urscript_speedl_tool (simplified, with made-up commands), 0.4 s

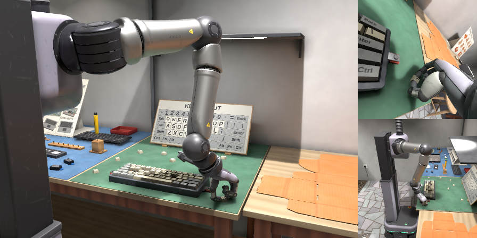R 122 422 808, 0 100 0, 90 0 44, 6, tips 15 25 91, 15 51 92, 6 37 56, -8 35 50. Base. Camera 421, 0 22 97, 100 1 0

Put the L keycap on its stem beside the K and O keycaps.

speedl(in_tool([0.012, -0.006, -0.064, -0.02, -0.01, -0.14]), a=5)
rq_move(255)
set_thumb([0.000, 0.000, 0.000])
set_index([0.000, 0.000, 0.000])
set_middle([0.000, 0.000, 0.000])
set_ring([0.000, 0.000, 0.000])
set_base([0.000, 0.000, 0.000])
